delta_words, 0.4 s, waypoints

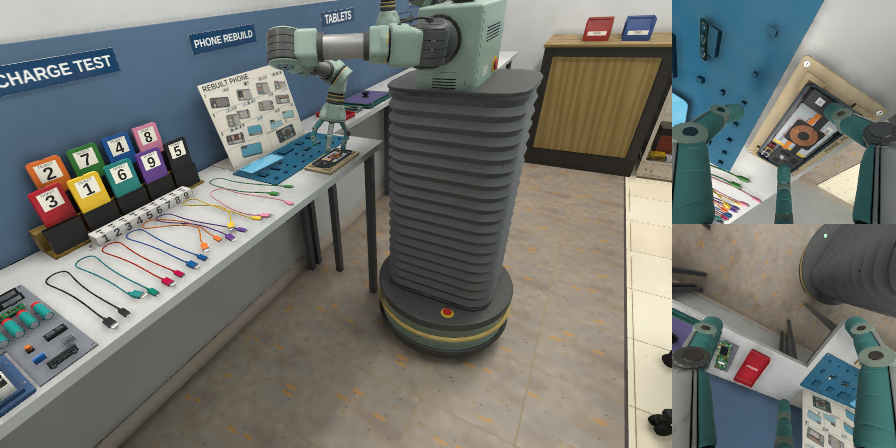R 192 229 1599, 0 100 0, -54 0 -84, 142, tips 0 -82 147, 71 41 147, -71 41 147. L -63 464 1236, -22 97 -11, 86 25 45, 100, tips 0 59 147, 50 -29 146, -50 -29 147. Base. Camera 1310, -4 54 84, 100 8 0

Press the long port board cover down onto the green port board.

R right 0 tipaway 0 L left 4 down 1 near 7 tipaway 0 open 1t500500500i500500500m500500500 B499500500
